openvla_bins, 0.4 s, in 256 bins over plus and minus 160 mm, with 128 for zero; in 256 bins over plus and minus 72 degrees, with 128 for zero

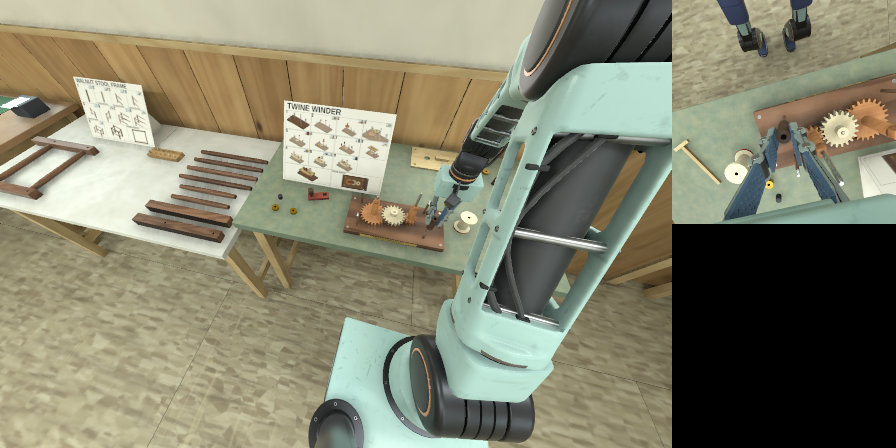R 305 -16 690, 0 57 82, -97 -20 13, 21. Base. Camera 692, 0 -57 -82

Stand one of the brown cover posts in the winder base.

128 151 160 128 128 128 1 128 128 128
